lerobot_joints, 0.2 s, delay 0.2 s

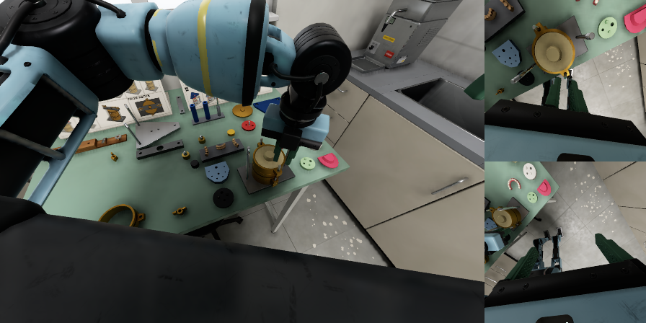R joints 11 136 35 105 137 -92 35, 395 -307 1234, 0 0 -100, 0 -100 0, 110. L joints 128 5 -94 95 -75 87 77, 416 -52 1032, 0 1 -100, -20 -98 0, 18. Torso joints 435. Base. Head 8 54. Camera 171 11 1337, 58 8 -81, 14 -99 0
{"right_j1.pos": 11.0, "right_j2.pos": 136.2, "right_j3.pos": 35.3, "right_j4.pos": 104.8, "right_j5.pos": 137.5, "right_j6.pos": -91.5, "right_j7.pos": 35.5, "right_grip.pos": 100, "left_j1.pos": 128.1, "left_j2.pos": 5.2, "left_j3.pos": -93.9, "left_j4.pos": 94.5, "left_j5.pos": -75.4, "left_j6.pos": 86.7, "left_j7.pos": 76.6, "left_grip.pos": 16, "t1.pos": 435.3, "forward.pos": 0.0, "left.pos": 0.0, "turn_left.pos": 0.0, "pan.pos": 8.1, "tilt.pos": 53.9}

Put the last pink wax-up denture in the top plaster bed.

{"right_j1.pos": 11.1, "right_j2.pos": 135.9, "right_j3.pos": 35.2, "right_j4.pos": 104.9, "right_j5.pos": 137.4, "right_j6.pos": -91.6, "right_j7.pos": 35.4, "right_grip.pos": 100, "left_j1.pos": 128.1, "left_j2.pos": 4.9, "left_j3.pos": -93.9, "left_j4.pos": 94.3, "left_j5.pos": -75.3, "left_j6.pos": 86.8, "left_j7.pos": 76.6, "left_grip.pos": 16, "t1.pos": 435.3, "forward.pos": -2.5, "left.pos": -30.3, "turn_left.pos": 0.1, "pan.pos": 7.9, "tilt.pos": 53.9}
